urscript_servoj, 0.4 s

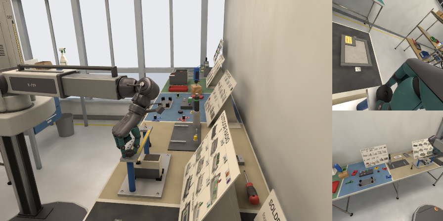R joints 15 91 226 -34 -106 114, 672 -272 169, 3 -1 -100, -69 -73 -1, 10, tips 16 24 122, 15 65 123, 7 33 70, -7 29 64, -17 31 57. Torso joints 678. Base. Camera 913 -994 587, -14 93 -34, 99 13 -3
servoj([0.2560, 1.5865, 0.226, -0.5862, -1.8525, 1.9902])
rq_move(228)
set_thumb([0.016, 0.024, 0.122])
set_index([0.015, 0.065, 0.123])
set_middle([0.007, 0.033, 0.070])
set_ring([-0.007, 0.029, 0.064])
set_little([-0.017, 0.031, 0.057])
set_torso([0.678])
set_base([0.000, 0.000, 0.0000])

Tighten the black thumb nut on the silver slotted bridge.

servoj([0.2528, 1.5869, 0.219, -0.5986, -1.8163, 1.9380])
rq_move(226)
set_middle([0.007, 0.032, 0.070])
set_little([-0.016, 0.031, 0.057])
